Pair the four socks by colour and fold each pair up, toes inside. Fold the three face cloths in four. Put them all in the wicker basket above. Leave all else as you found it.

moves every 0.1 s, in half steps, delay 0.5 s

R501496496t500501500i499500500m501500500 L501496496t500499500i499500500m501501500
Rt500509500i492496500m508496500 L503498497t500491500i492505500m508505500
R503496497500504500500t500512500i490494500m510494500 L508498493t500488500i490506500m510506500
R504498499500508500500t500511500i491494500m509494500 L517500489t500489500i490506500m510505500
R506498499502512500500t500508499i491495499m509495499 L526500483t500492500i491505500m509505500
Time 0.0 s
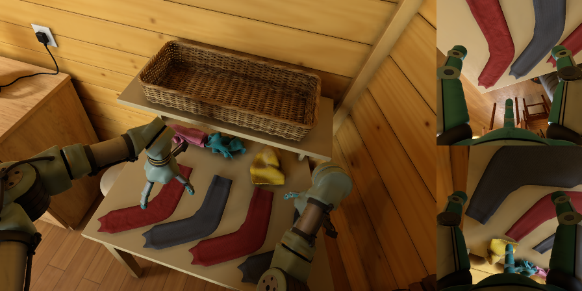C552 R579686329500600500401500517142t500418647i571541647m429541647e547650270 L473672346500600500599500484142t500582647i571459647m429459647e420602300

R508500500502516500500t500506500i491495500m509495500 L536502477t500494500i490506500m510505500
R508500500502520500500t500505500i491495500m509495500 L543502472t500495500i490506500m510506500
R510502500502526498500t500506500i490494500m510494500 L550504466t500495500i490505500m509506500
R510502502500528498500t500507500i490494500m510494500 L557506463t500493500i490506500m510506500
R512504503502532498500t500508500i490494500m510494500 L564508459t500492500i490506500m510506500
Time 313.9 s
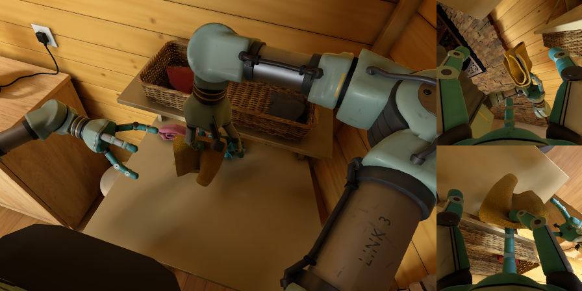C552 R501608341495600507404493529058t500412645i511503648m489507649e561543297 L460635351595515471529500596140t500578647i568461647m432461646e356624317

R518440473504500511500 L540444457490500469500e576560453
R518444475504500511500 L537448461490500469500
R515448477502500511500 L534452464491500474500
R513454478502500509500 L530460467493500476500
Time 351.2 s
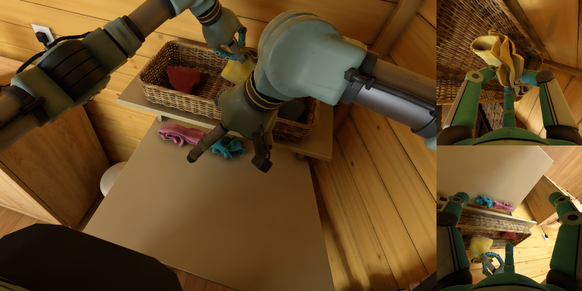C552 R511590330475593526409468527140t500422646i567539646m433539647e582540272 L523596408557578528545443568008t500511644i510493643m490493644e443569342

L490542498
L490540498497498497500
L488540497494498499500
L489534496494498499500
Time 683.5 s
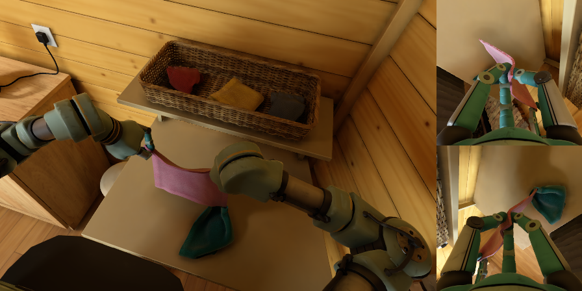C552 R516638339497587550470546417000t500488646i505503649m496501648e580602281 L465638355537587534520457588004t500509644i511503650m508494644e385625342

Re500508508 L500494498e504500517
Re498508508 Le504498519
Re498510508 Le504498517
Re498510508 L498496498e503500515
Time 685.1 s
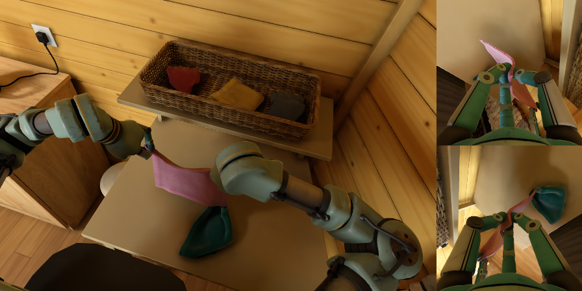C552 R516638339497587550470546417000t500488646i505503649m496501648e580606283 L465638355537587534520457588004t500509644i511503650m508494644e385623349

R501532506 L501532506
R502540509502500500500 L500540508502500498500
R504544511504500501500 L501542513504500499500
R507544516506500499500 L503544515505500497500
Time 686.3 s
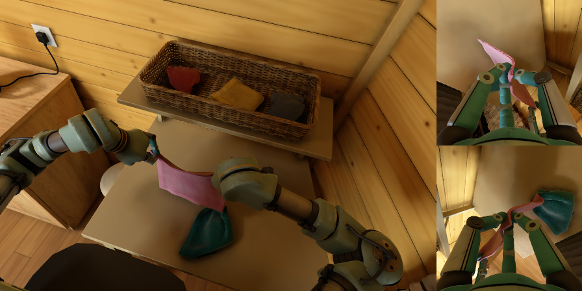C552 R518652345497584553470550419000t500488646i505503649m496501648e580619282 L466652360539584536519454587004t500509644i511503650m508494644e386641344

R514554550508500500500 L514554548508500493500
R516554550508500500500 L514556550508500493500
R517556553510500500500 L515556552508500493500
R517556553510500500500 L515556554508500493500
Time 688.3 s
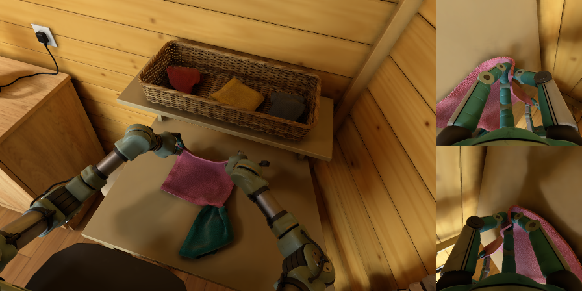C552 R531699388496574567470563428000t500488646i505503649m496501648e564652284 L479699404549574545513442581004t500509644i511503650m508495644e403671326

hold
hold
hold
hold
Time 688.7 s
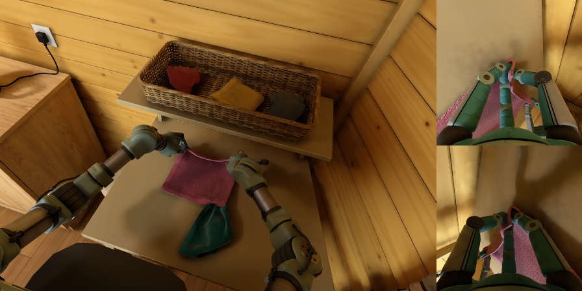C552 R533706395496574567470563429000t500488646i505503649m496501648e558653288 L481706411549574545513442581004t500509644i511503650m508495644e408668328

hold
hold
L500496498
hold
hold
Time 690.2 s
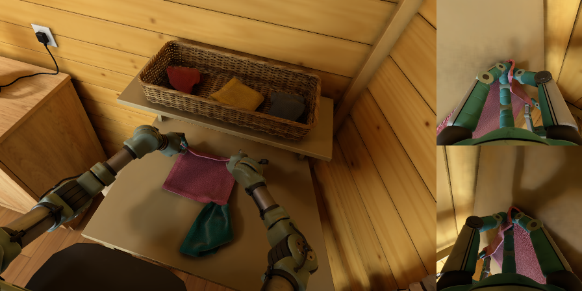C552 R534708397496574567470563429000t500488645i506504648m496502647e556653290 L482708412549574546513442581004t500509643i511503649m507494643e410667329

R502494502t500504499i496498499m504498499 L502494502t500491497i491506497m511506496
R501494504t500508497i490494496m509495496 L501494504t500485494i482510492m519511491
R501494506t500501499i497498499m502499499 L503494507t500502501i502499501m499499501
R501494513t500497501i503502501m497502501 L503496513t500507503
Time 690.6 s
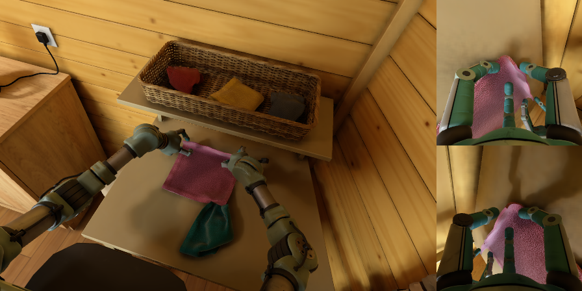C552 R534707397496574567469563429040t500471647i524514646m475514646e556653291 L482707413549574546513442580042t500530647i524486646m474485647e410666329

R504496519 L506496520
R508498528m497502502 L508498528
R511498533i502501501 L509498533
R510498531 L510498531
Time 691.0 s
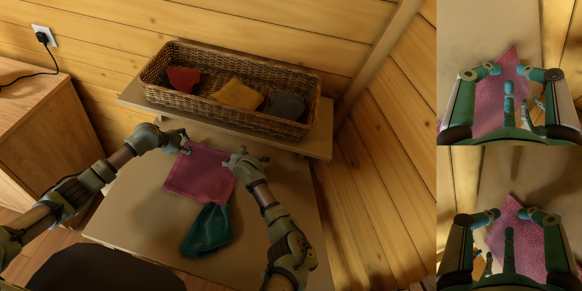C552 R534707398496574567470563429032t500476645i520512645m479512645e556652291 L482706414549574546512442581022t500520643i516491643m484491643e411666330

R507496524 L505496524
R501486513 L501488513
R500476500 L500476502
R497460493 L497460493
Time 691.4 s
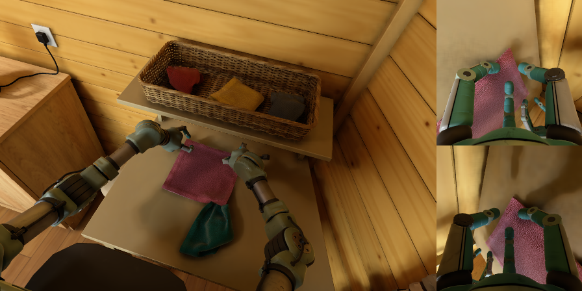C552 R535706401496574567469563429037t500473646i522513646m477514646e554651294 L483706417549574546513442581037t500527646i523487646m478487646e413663332

R496450489 L496450489
R496450489 L497452487
R496458489 L496458489
R498474491
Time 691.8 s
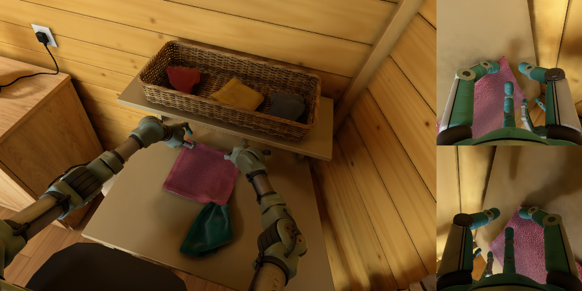C552 R537707406496574567469563429038t500473646i523514647m476514647e550649298 L485707422549574546513442581038t500527646i523486646m477487646e418658335

L497484495
hold
hold
R498496498
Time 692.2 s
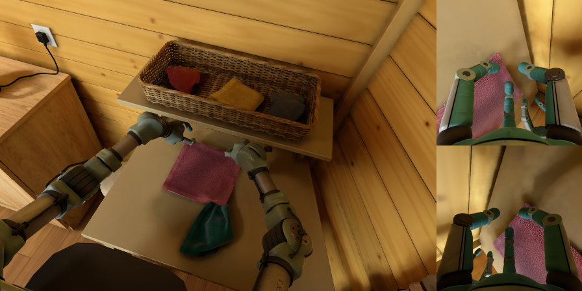C552 R536700405496574567470563429038t500473646i523514647m476514647e553647297 L484700421549574546512442580038t500527646i523486646m477487646e416658335

hold
hold
R497496495 L499496494
R495496493 L498496491
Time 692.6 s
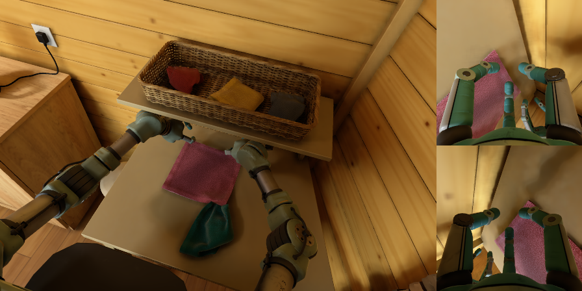C552 R536697405496574567470563429038t500473646i523514647m476514647e554646296 L484697420549574546512442581038t500527646i523486646m477487646e415658335

R497496487 L497496487
R496498481 L494496480e500514490
R495496474 L493496474e497518487
R494496470e510514484 L492496470e493520486
R493496466 L493496466
R492496463 L492496463
R492496461 L490496461
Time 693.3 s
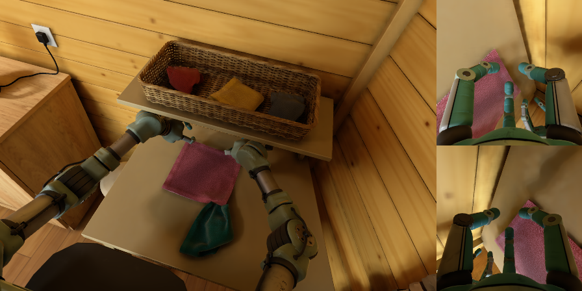C552 R536697404496574567469563429038t500473646i523514647m476514647e555646296 L484697420549574546513442580038t500527646i523486646m477487646e414658335

R492494459 L490496459
R491494457 L491496457
R491496455 L491496455
R491496455 L491494457
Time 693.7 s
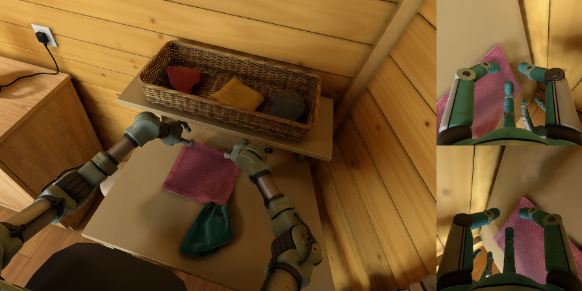C552 R535697400496574567470563429038t500473646i523514647m476514647e558648293 L483697416549574546513442580038t500527646i523486646m477487646e412662332

R491496457 L491494457
R490496459 L492494459
R492496461 L492496459
R494494462 L493496464
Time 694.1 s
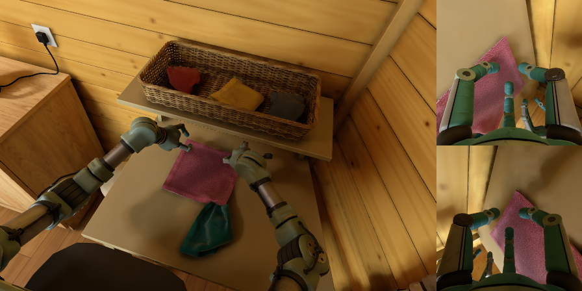C552 R534697394497574567469563429038t500473646i523514647m476514647e561649288 L482697409549574546512442580038t500527646i523486646m477487646e408666329

R496492462497504503500 L493494464498500500500
R496492460494508507500 L496492462496500501500
R496490460493510513500 L498490461494500501500
R501488457490514516500 L501488459493502503500e504508493
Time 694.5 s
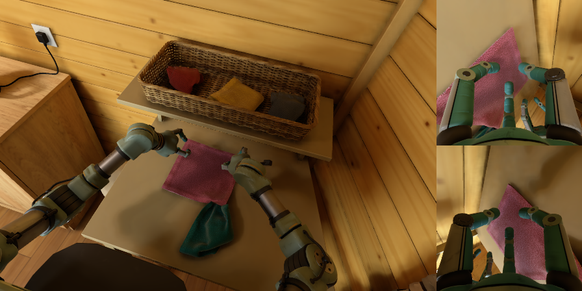C552 R533696387497574567469563429038t500473646i523514647m476514647e565651283 L481696403549574546512442580038t500527646i523486646m477487646e404670326

R503486456488518520500 L501488457491502502500
R506484454487522524500 L503484456491502502500
R506484454484524527500 L503484456489502502500
R508484453483526529500 L505484456487504501500
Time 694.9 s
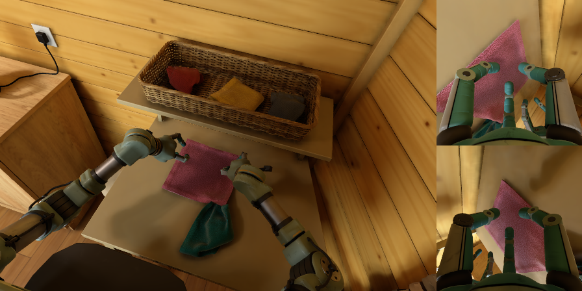C552 R532696381496575566467562429038t500473646i523514647m476514647e568651280 L480696397549574545512443581038t500527646i523486646m477487646e402673324

R510484453481528531500 L505484456487504503500
R510482455481528533500 L505482458487504503500
R510482455481530533500 L507482459487502503500
R509482457481530533500 L506482460487502503500
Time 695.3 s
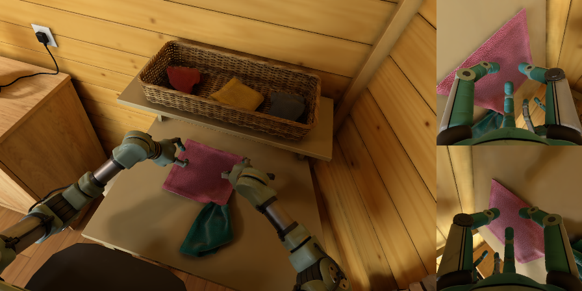C552 R533694374495578562454553429038t500473646i523514647m476514647e571651276 L480694390548577542514446583038t500527646i523486646m477487646e401674322

R511484457481530531500 L506484460487504503500
R510484461483528531500 L506484462487504503500
R510484463483526529500 L506484464487504501500e513494507
R510486465484524527500 L505484468487502501500
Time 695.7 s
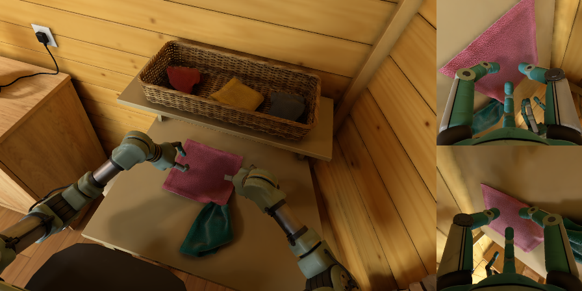C552 R534692366490583555436537433038t500473646i523514647m476514647e575648272 L481692383548580535516452586038t500527646i523486646m477487646e402674323

R509486469484522525500 L504486472489502502500
R508488473487520522500 L503488476491502502500
R505488478490516518500 L504490480493502503500
R503492484493512513500 L503492486494502501500
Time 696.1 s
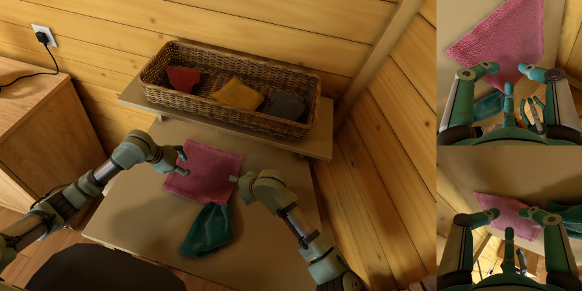C552 R536690359483586549420517443038t500473646i523514647m476514647e579646268 L482690376547584529518459589038t500527646i523486646m477487646e403672324

R503494488494508509500 L500494490
hold
hold
hold
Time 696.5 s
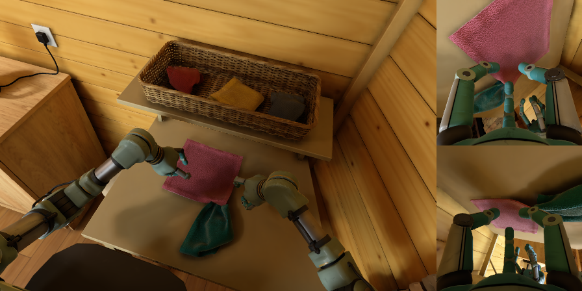C552 R538688354476587544412499453038t500473646i523514647m476514647e582644265 L483688371546586523520465592038t500527646i523486646m477487646e404671325

L498496498
hold
hold
hold
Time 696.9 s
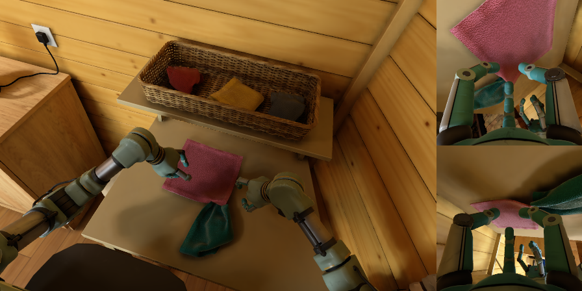C552 R539688352473587542409492459038t500473646i523514647m476514647e583643263 L484687369546586520521468592038t500527646i523486646m477487646e404671326

hold
R496496499
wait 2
R495498497t500491500i507504500m493504500 L498498498t500509500i508496500m492496500
R493498494t500488500i510506500m490506500 L500498498t500512500i510494500m489494500
R488498489i509505500 L503500497498500500500i509495500
R486498487 L505502495496500499500
R483498482 L508502493496502499500
R481500482 L511502494494502499500
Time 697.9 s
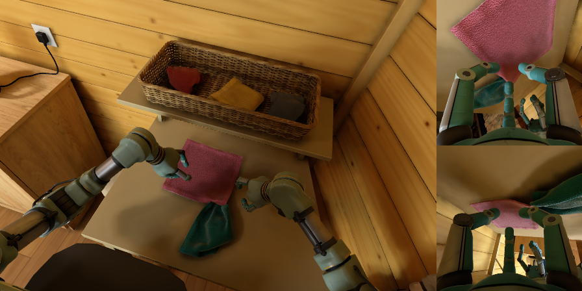C552 R538688352473587542409492459039t500473646i524514647m476514647e583643263 L484687369546586520521468592038t500527647i524486646m477486646e404671326

R478500479 L514502493494502499500
R476500478 L516504491493502496500
R474500478 L519506490493502496500
R474500478 L519508490493502496500
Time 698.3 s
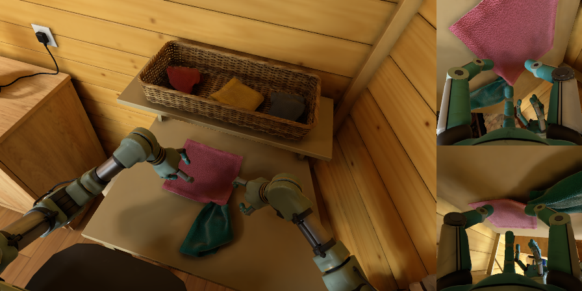C552 R537688350473587542409492459061t500461646i533519647m467519647e583643263 L485688369546587519521469593061t500539647i533481646m467481646e405671326

R476500480 L519508490492502498500
R477502485 L521508490492502498500
R478502487502502502500 L523506491490502498500
R478504489501506504500 L523508491490502498500e528500496
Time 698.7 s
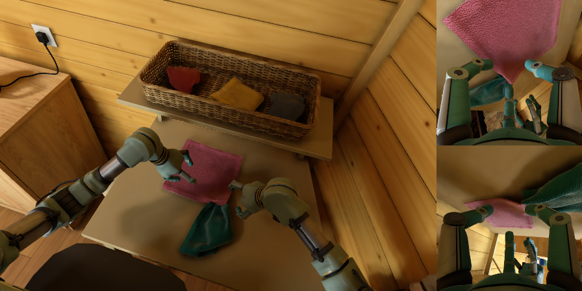C552 R534688347473587542409492459062t500461646i534519647m466520647e584643261 L488689368548587515522472594062t500539647i534481646m466481646e407670326

R475504491501512506500 L523508491491502496500
R475506491500518508500 L523508489491502496500
R473506492502524511500 L523508489491504496500
R473508492501528515500 L521508488492504498500
